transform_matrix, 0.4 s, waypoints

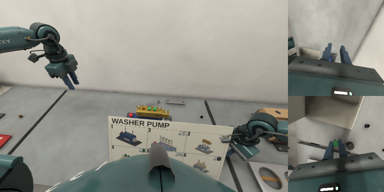R 313 -311 79, -7 12 -99, 88 47 -1, 17. L 468 372 270, 0 1 -100, 100 0 0, 28. Base. Head 6 45. Camera 110 9 590, 70 8 -71, 11 -99 0
right matrix: -0.461 0.885 -0.072 0.313 0.877 0.466 0.117 -0.311 0.137 -0.009 -0.991 0.079; gripper: 0.017
left matrix: 0.000 1.000 -0.002 0.468 1.000 0.000 0.007 0.372 0.007 -0.002 -1.000 0.270; gripper: 0.028
base: 0.000 0.000 0.000
head: 0.108 0.784

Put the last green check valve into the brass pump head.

right matrix: -0.349 0.935 -0.059 0.401 0.926 0.354 0.128 -0.295 0.141 -0.010 -0.990 0.133; gripper: 0.012
